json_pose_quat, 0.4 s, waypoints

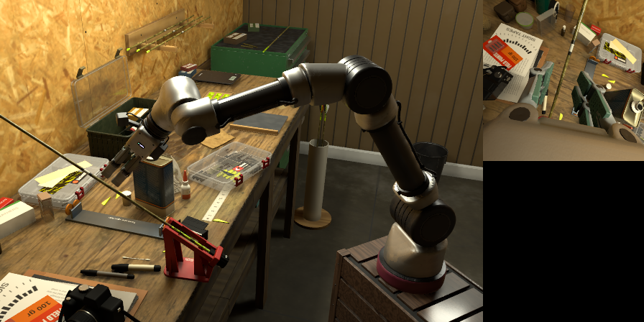R 956 -389 272, 51 -40 -76, -61 -79 0, 46. Camera 1215 691 852, -43 -78 -46, -88 47 2
{"arm": {"position": [0.956, -0.389, 0.272], "rotation": [0.113, 0.888, -0.303, 0.326], "gripper": 0.046}}

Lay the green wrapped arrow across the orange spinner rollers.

{"arm": {"position": [0.972, -0.404, 0.239], "rotation": [0.112, 0.886, -0.308, 0.327]}}
